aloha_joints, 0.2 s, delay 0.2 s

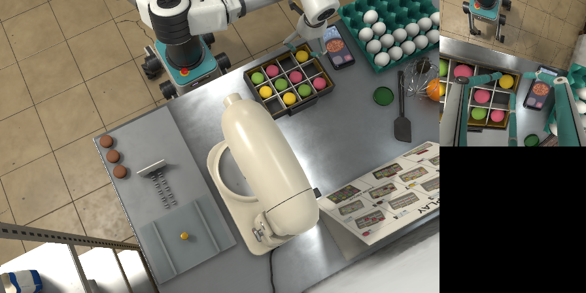R joints 114 -6 -96 82 117 -78 11, 500 255 71, -12 13 -98, 29 95 9, 57, tips 0 -35 199, 30 18 199, -30 18 200. Torso joints 284. Base. Camera 966 -275 1189, -26 11 -96, 48 87 -3
[1.988, -0.108, -1.684, 1.423, 2.042, -1.359, 0.192, 0.32, 0.000, -0.035, 0.199, 0.030, 0.018, 0.199, -0.030, 0.018, 0.200, 0.284, 0.000, 0.000, 0.000]

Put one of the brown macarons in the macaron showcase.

[2.050, 0.064, -1.664, 1.612, 2.074, -1.388, 0.158, 0.32, 0.000, -0.035, 0.199, 0.029, 0.017, 0.199, -0.030, 0.018, 0.200, 0.282, 0.000, 0.000, 0.000]
